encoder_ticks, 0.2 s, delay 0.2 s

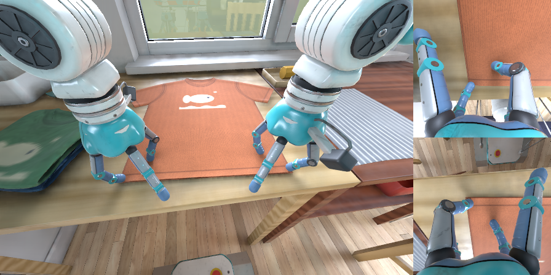R joints 64 50 -85 124 65 -77 50, 319 -174 16, -1 0 -100, 76 65 0, 46, tips 0 -29 123, 92 0 112, 0 30 123, -91 0 113. L joints 76 36 -93 114 -109 72 46, 338 102 14, -1 0 -100, 65 -76 -1, 46, tips 0 30 123, 94 0 110, 0 -30 123, -94 0 110. Torso joints 401. Base. Head -8 45. Camera 158 -11 255, 70 -10 -71, -14 -99 0
2774,2617,1081,3463,2785,1171,2614,46,0,-29,123,92,0,112,0,30,123,-91,0,113,2908,2461,989,3340,808,2864,2576,46,0,30,123,94,0,110,0,-30,123,-94,0,110,401,0,0,2048,1957,2559

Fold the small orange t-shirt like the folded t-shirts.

2767,2614,1077,3457,2777,1175,2612,46,0,-29,123,96,0,108,0,30,123,-95,0,109,2905,2459,988,3336,804,2861,2575,46,0,30,123,97,0,109,0,-30,123,-97,0,107,401,0,0,2048,1955,2559
